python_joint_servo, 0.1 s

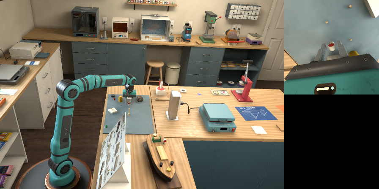R joints -43 7 97 0 75 -48, 552 451 42, 0 0 -100, -100 -1 0, 37. Base. Camera 537 -1240 1127, 6 86 -51, 100 -4 6
arm.servo_j([-0.743, 0.129, 1.698, 0.000, 1.309, -0.840])
arm.gripper.move(0.037)
base.move(0.000, 0.000, 0.000)

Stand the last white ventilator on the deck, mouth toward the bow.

arm.servo_j([-0.744, 0.129, 1.702, 0.000, 1.305, -0.840])
